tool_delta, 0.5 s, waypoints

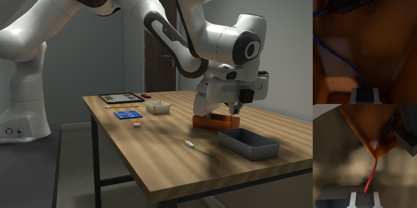R 246 178 803, -7 98 20, 94 0 33, 0. L 182 242 934, -17 98 10, -52 0 -85, 0. Camera 1048, 0 19 98, 100 0 0

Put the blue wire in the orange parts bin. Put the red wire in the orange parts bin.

R500499500499500500500 L491492506500500500500
